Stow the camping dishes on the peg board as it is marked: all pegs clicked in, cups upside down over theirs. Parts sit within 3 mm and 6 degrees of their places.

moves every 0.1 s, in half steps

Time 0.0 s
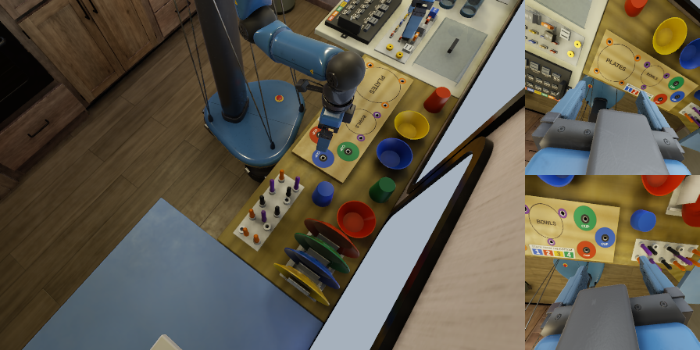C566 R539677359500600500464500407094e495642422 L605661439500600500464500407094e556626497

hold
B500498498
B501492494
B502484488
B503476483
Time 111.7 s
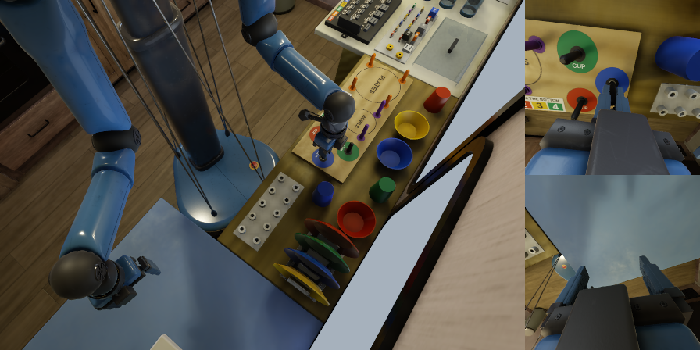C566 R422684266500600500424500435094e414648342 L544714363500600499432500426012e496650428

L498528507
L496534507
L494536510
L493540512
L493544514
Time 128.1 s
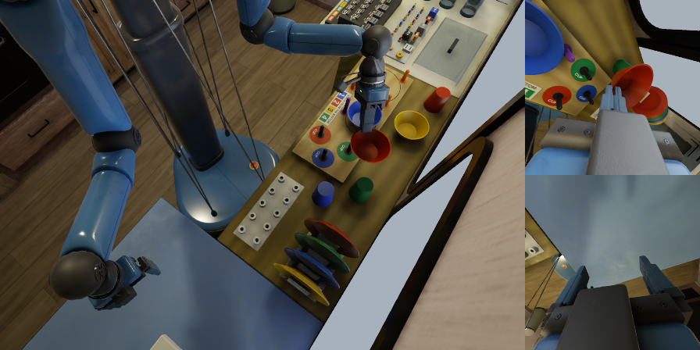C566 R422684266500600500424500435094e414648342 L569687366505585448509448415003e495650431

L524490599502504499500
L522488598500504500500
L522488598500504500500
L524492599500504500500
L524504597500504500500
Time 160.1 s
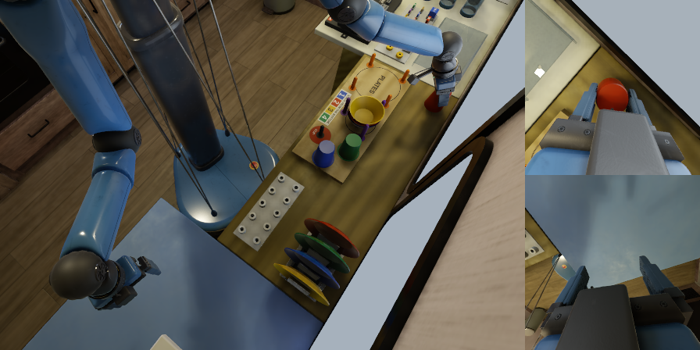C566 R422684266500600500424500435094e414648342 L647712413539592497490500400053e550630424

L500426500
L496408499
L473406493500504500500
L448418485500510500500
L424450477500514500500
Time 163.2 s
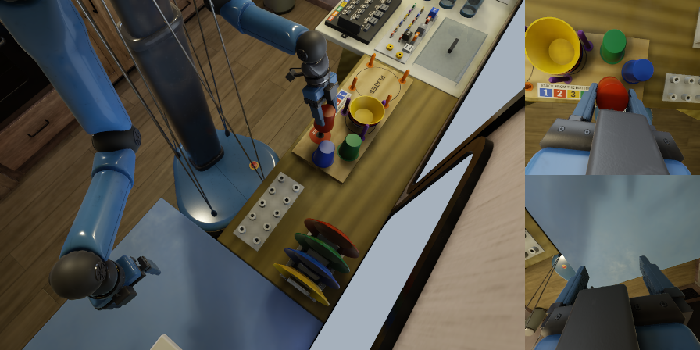C566 R422684266500600500424500435094e414648342 L545697384528592473432500427053e469644454

L499560502
L500562500
L500550500
L498532501
L500514500
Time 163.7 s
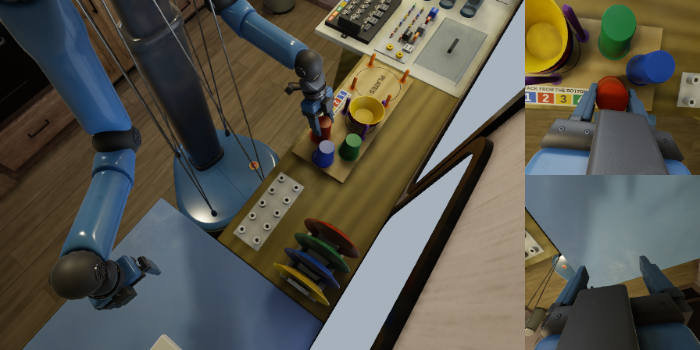C566 R422684266500600500424500435094e414648342 L545711384528592473432500427053e470644453

L500504500
hold
hold
hold
L500498500500500500529
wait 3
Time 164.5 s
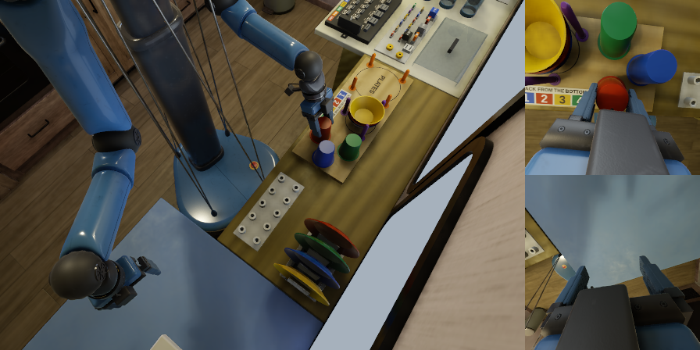C566 R422684266500600500424500435094e414648342 L545711384528592473432500427059e470644453

hold
hold
hold
hold
L497492503
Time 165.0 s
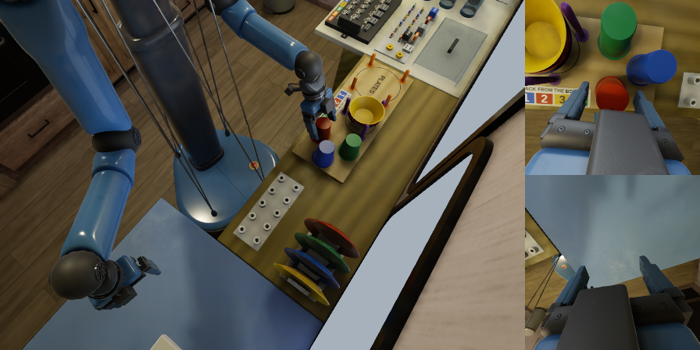C566 R422684266500600500424500435094e414648342 L545711384528592473432500427082e470644453

L493478506
L490458511
L489438511
L488426509
L491424506
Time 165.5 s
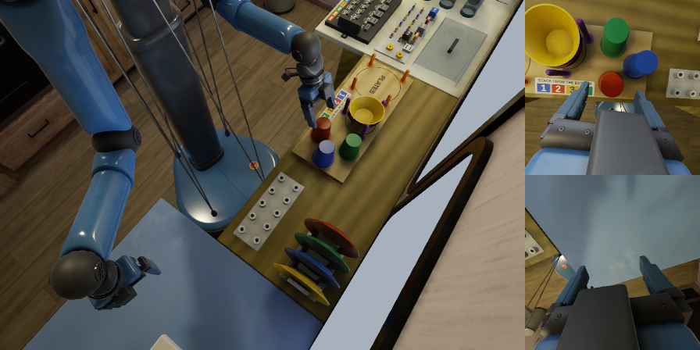C566 R422684266500600500424500435094e414648342 L542696387529592473432500427082e466642456

L497436503
L501452502
L502470499
hold
hold
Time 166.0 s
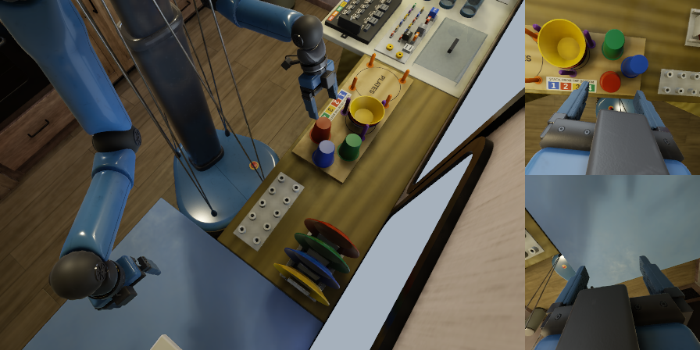C566 R422684266500600500424500435094e414648342 L542687387528592473432500427082e466642456

hold
hold
B499499500
B496495499
B491489499
B486482499
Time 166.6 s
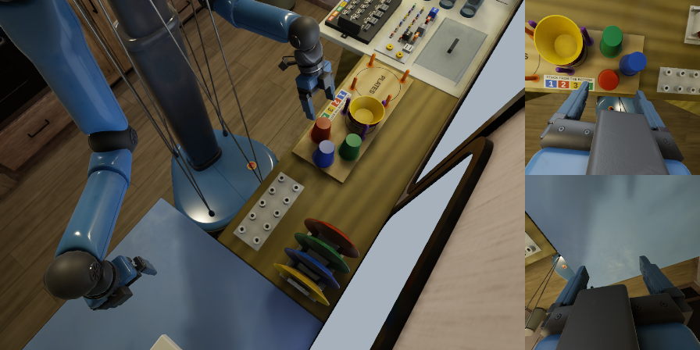C566 R419684266499600500424500435094e411648342 L538687386528592473431500427082e464642456

B482477498
B479473497
B476470497
B474467497
B473465497
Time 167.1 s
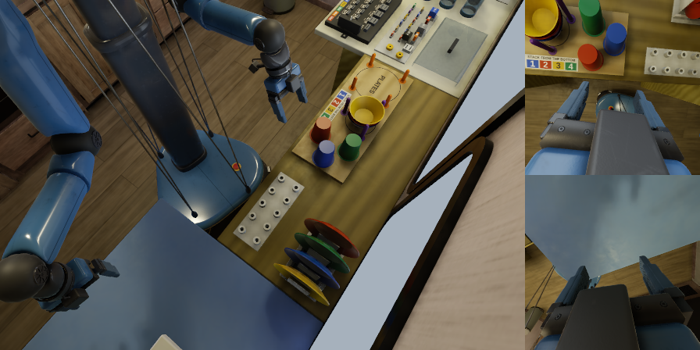C566 R395684265500600500423500436094e390648341 L516687385528592473431500428082e444642455

B472464497
B472464497
L498498501 B473465497
B474467497
B476470497
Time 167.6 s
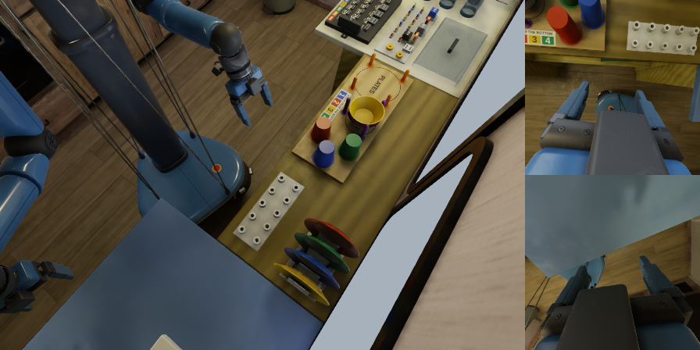C566 R368684265500600500422500437094e365648341 L491687383528592473430500429082e420642454

B479474498
B483478498
B487483498
B491489499
B496495500
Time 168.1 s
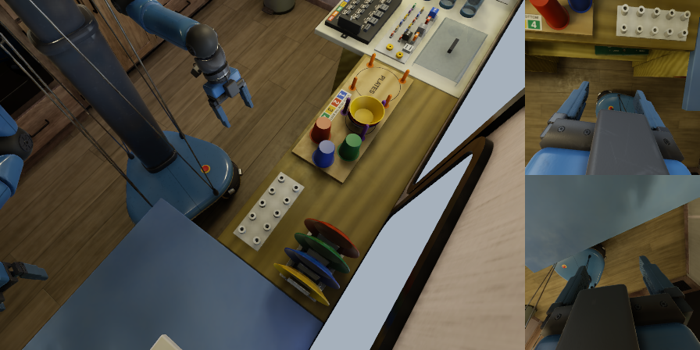C566 R355684265500600500422500438094e350648341 L478687382528592472429500429082e406642454

hold
hold
hold
hold
hold
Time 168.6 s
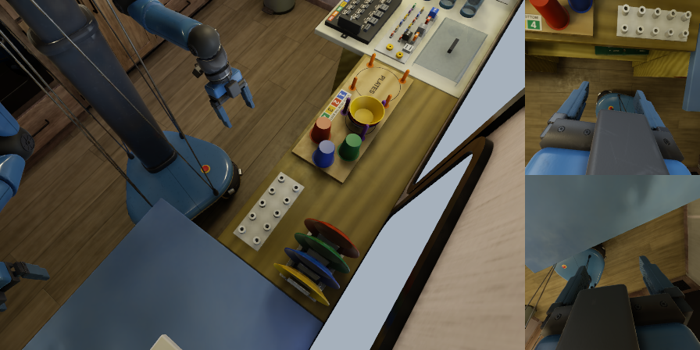C566 R356684265500600500422500438094e350648341 L479687382528592472429500429082e406642454

hold
hold
hold
hold
R500504500 L500504500
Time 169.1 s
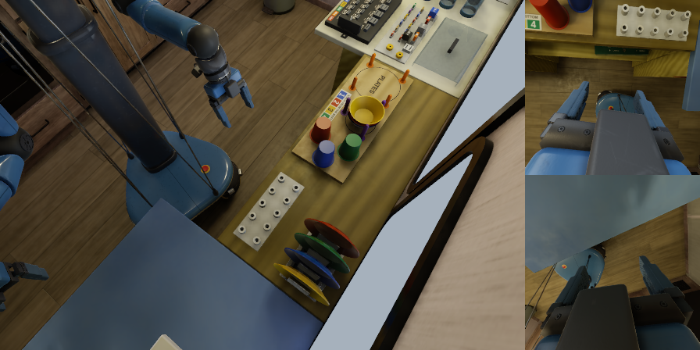C566 R356684265500600500422500438094e350648341 L479687382528592472429500429082e406642454

R500514500e500514500 L500514500e500514500
R498526501e500530500 L498526501e500530500
R500538500e500540500 L500538500e500540500
R500548500e501542502 L500548500e500540500
R500550500e501542502 L500552500e498540501
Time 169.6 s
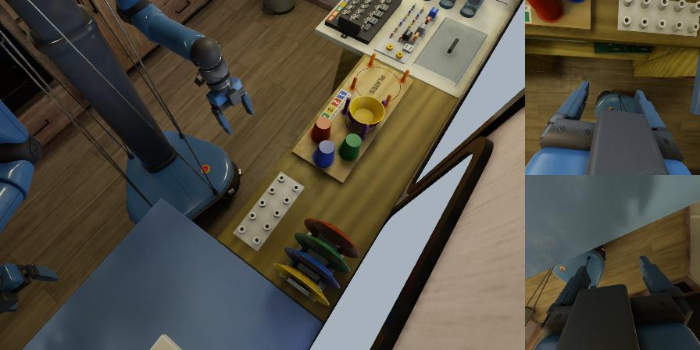C566 R356693265500600500422500438094e350656341 L479696382528592472429500429082e406650454

R500544500e501540502 L500544500e500540500
R500540500e500540500 L500538500e500540500
R500538500e500540500 L500536500e500540500
R500538500e500540500 L500538500e500540500
R500536500e500540500 L500538500e500540500
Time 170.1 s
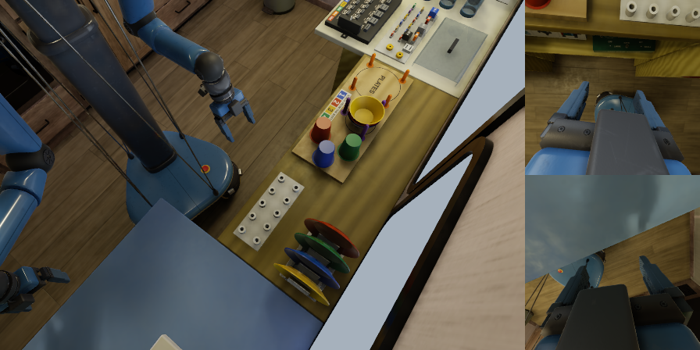C566 R356706265500600500422500438094e350667341 L479709382528592472429500429082e406661454

R500538500e500540500 L500538500e500540500
R500538500e500540500 L500538500e500540500
R500540500e500540500 L500540500e500540500
R500538500e500540500 L500538500e500540500
R500532500e499540498 L500532500e500540500
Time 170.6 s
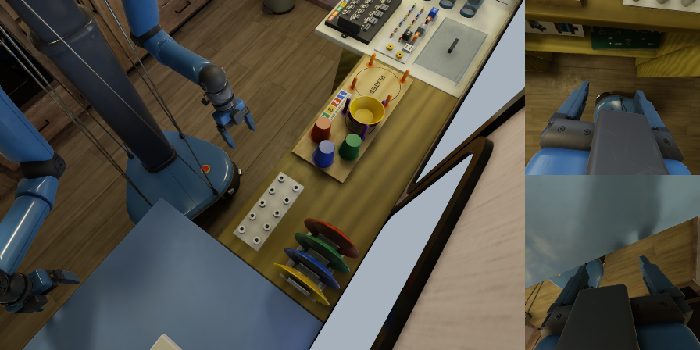C566 R356716265500600500422500438094e350678341 L479719382528592472429500429082e406672454

R500518500e501532496 L500518500e499532498
hold
hold
hold
hold
hold
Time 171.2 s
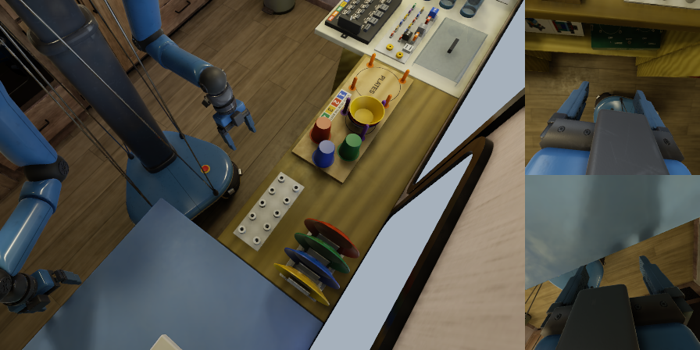C566 R356718265500600500422500438094e350682341 L479721382528592472429500429082e406676454

L502482493499498498460
L507464480499498496460
L515462448497494490460
L522470420495490483500
L526474404495490481500
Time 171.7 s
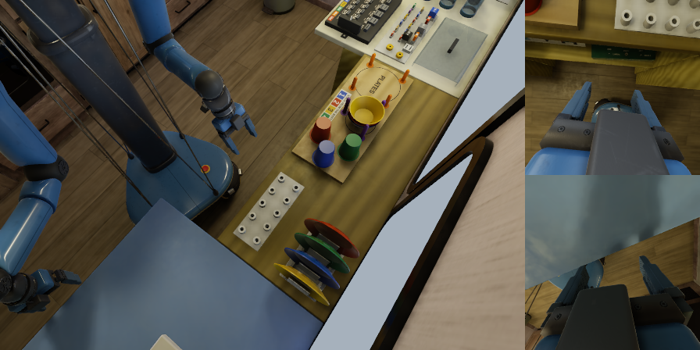C566 R355718265500600500422500438094e350682341 L482713371536589472433504426067e416680451

L527474400495488481460
L529474399492488479471
L528474402492490479500
L527472400494488479500
L526474402494488479500
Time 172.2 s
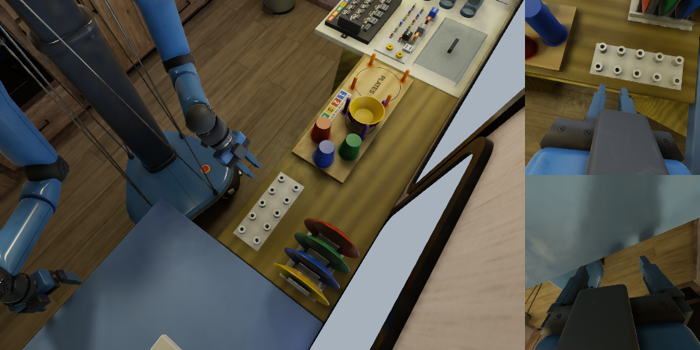C566 R356718264500600500422500438094e350682341 L489707346554580473442511419026e431684431

L526474402494488479500
L528474402494490479500
L528472402492490479500
L526472402492488479500
L526472402494488479500
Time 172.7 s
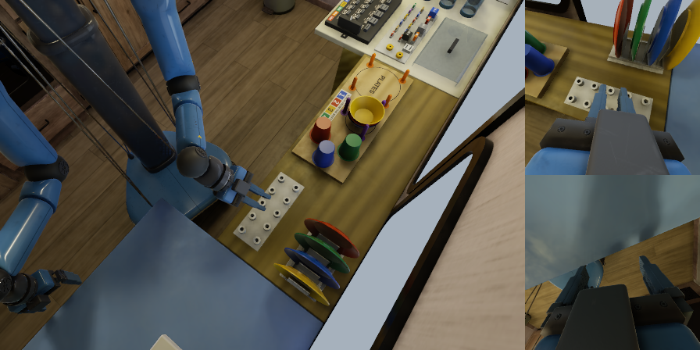C566 R356718265500600500422500438094e350682341 L497699316574563477457518412024e437681405

L526472404494488479500
L525474407495490481500
L524476411493490483500
L519480431494492485500
L512486453497496490500
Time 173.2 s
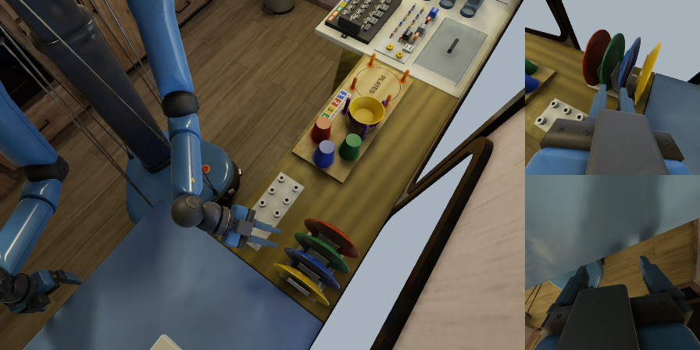C566 R356718264500600500422500438094e350682341 L504692291586548482470520407024e440670380

L506494478499498496500
L503498495499500498500
hold
hold
hold
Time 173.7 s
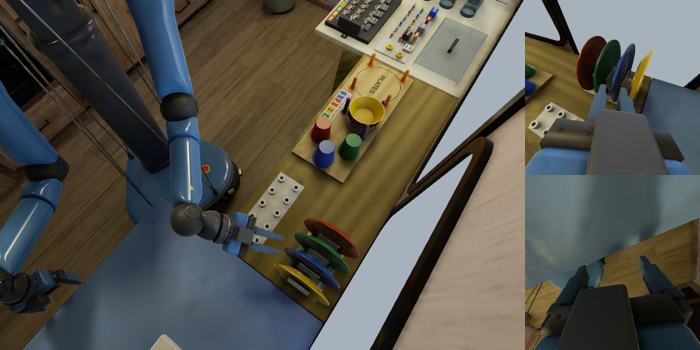C566 R356718265500600500422500438094e350682341 L505691288587546483471520406024e441668377

hold
L510508497
L519516495
L528516495
L530516494
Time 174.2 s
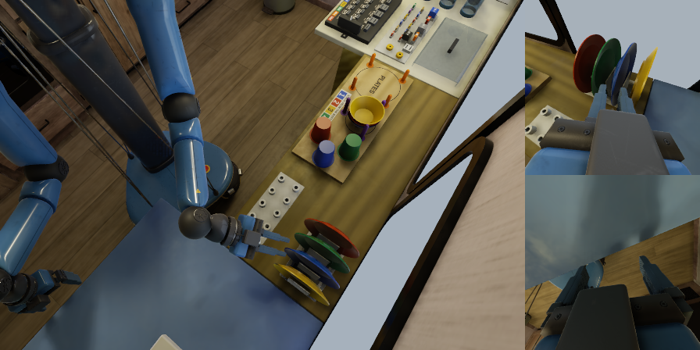C566 R356718264500600500422500438094e350682341 L508694287587546483471520406024e442667376

L526514495
L520510497
L510504497
hold
hold
L500500500500498500476
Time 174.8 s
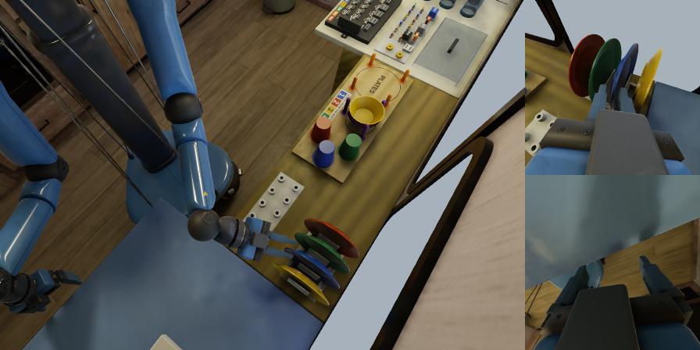C566 R356718264500600500422500438094e350682341 L513696286587546483471520406024e444666374

hold
hold
hold
hold
hold
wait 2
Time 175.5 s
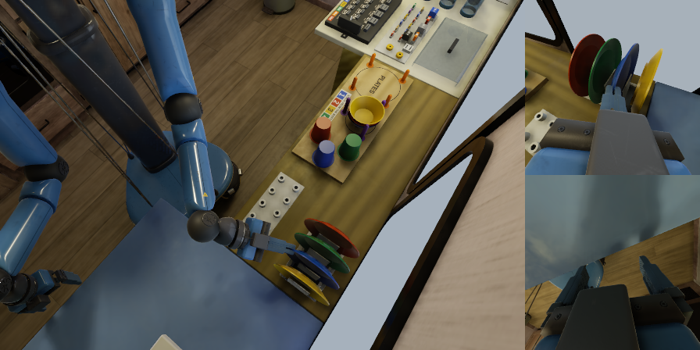C566 R356718264500600500422500438094e350682341 L513696286587546483472520406002e444666374

L490488509
L478474518
L465458530
L456446537
L449438541500500500500
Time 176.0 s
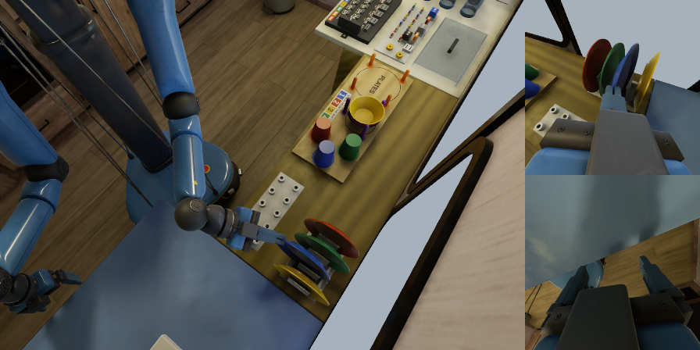C566 R356718264500600500422500438094e350682341 L507689291587546483471520406002e441670380

L445436543
L443436544
L443434544
L445434543
L449436549498498499500
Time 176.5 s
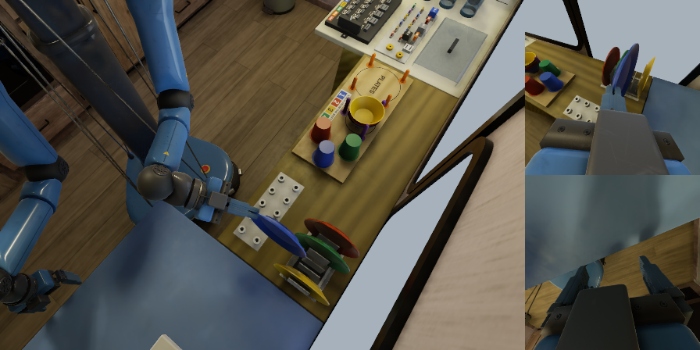C566 R356718264500600500422500438094e350682341 L492672303587547483471520406002e435675387

L469446562492496500500
L496460578485494504500
L529482585479492506500
L554504587475490507500
L564512584473488509500
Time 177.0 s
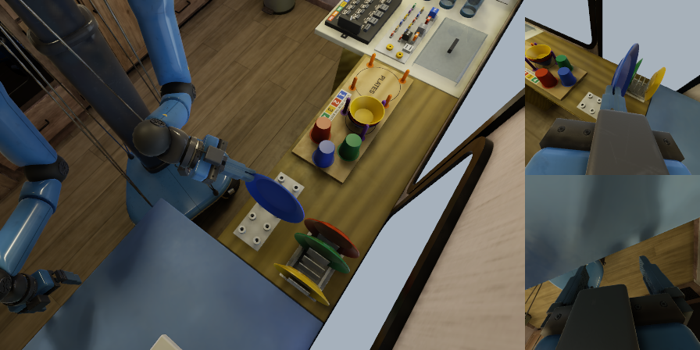C566 R356718264500600500422500438094e350682341 L492663325586548480475503403002e435680402

L566512584473488509500
R500500500 L564512584473490507500
L561514583473490507500
L562514585473488507500
L564514584473490507500
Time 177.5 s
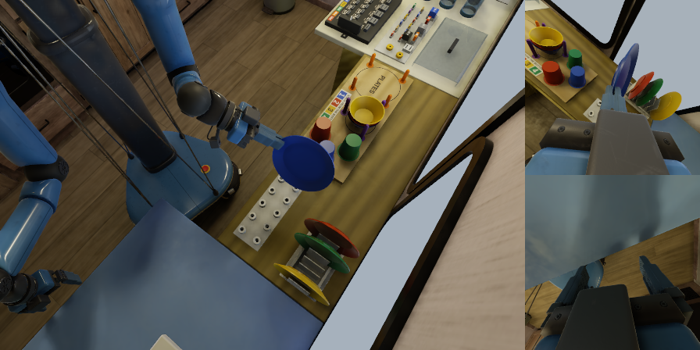C566 R356718265500600500422500438094e350682341 L510667348583549476486476404002e435684422

L563516583473490507500
L563518583473490507500
L561518583473490509500
L561520583473488509500
L563522581473488507500
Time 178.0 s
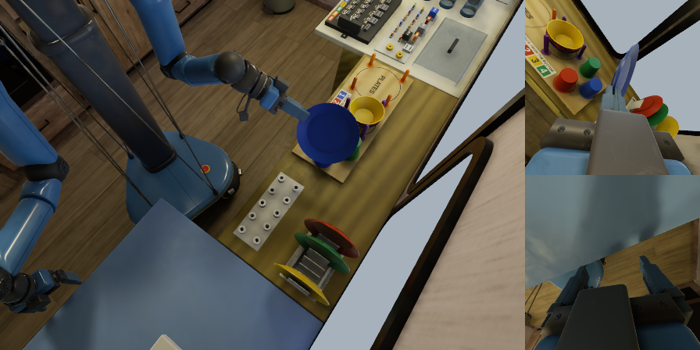C566 R356718265500600500422500438094e350682341 L527672371582550470498451413002e427684432

L563524581475490507500
L561526583475490509500
L561528581475490509500
L563528581473490507500
L563530581473490507500
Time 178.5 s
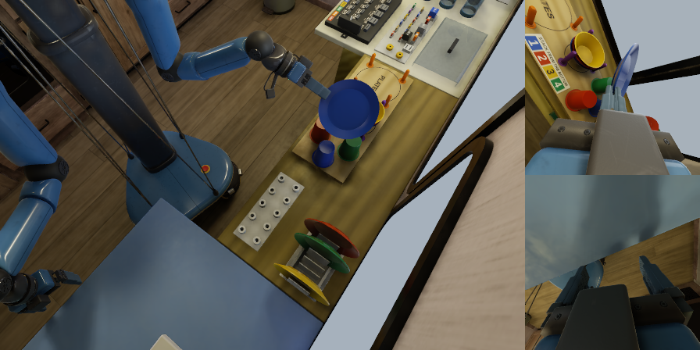C566 R356718265500600500422500438094e350682341 L545679394581548465510431428002e426684429

L561532581475490509500
L560532579475490509500
L560532579475488509500
L560534579475488509500
L560534579475490507500
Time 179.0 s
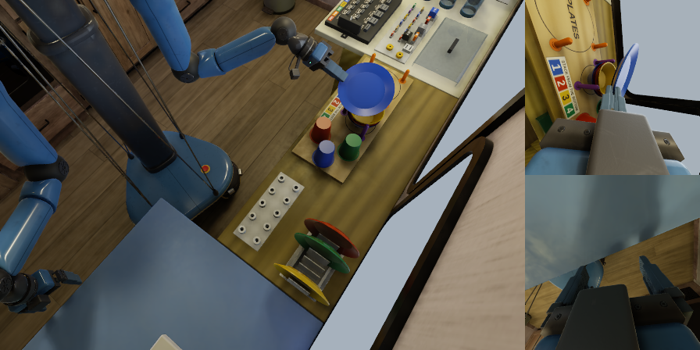C566 R356718265500600500422500438094e350682341 L562689416580545461522417449002e439684429

L560534579475490507500
L560534579473490509500
L560536579473490509500
L557538576477490508500
L551540567479492508500
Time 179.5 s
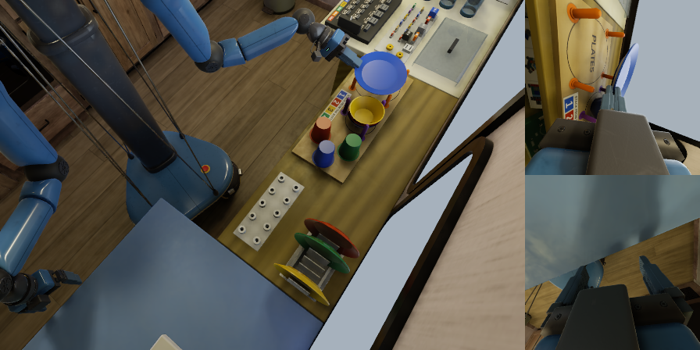C566 R356718265500600500422500438094e350682341 L579699438581541458533409473002e456681436

L533540545485494504500
L517536525492496502500
L506522509
hold
hold
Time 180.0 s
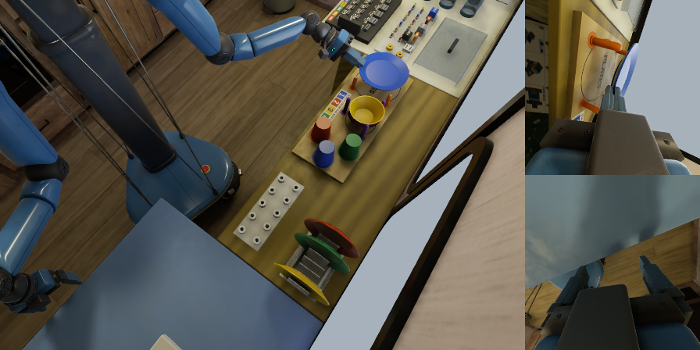C566 R356718265500600500422500438094e350682341 L584707445581540457536408481002e463678440

hold
hold
L498516499
L497534497
L499544496
